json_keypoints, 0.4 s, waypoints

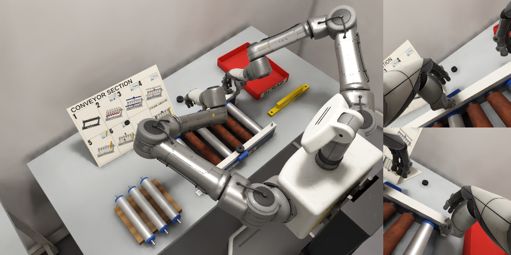R 629 -166 117, 1 15 -99, 100 3 1, 39, tips 14 23 134, 25 78 135, 6 78 135, -12 79 132. L 644 15 124, 7 -1 -100, -100 -4 -7, 47, tips 13 -19 134, 25 -82 135, 6 -82 135, -11 -83 131. Base. Camera -102 595 1303, 47 -34 -82, -62 -79 -3
{"right": {"points": [627.9, -183.6, 236.2, 599.3, -166.7, 117.2, 657.9, -165.1, 117.8], "thumb": [14.1, 23.1, 133.5], "index": [25.1, 78.3, 135.2], "middle": [6.2, 77.5, 134.8], "ring": [-11.7, 78.8, 131.7]}, "left": {"points": [635.2, 15.7, 244.0, 610.7, 13.3, 121.8, 677.6, 15.9, 126.8], "thumb": [13.3, -18.8, 134.3], "index": [25.2, -82.1, 135.3], "middle": [6.4, -82.1, 135.0], "ring": [-11.3, -82.8, 131.2]}, "base": [0.0, 0.0, 0.000]}

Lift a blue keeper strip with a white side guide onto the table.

{"right": {"points": [627.9, -183.8, 236.4, 599.5, -166.8, 117.4, 658.0, -165.3, 118.0], "thumb": [13.7, 23.2, 133.5]}, "left": {"points": [623.6, 14.9, 237.3, 597.7, 13.7, 115.4, 665.0, 16.2, 119.7], "thumb": [13.8, -18.8, 134.4]}, "base": [0.1, 0.0, 0.000]}
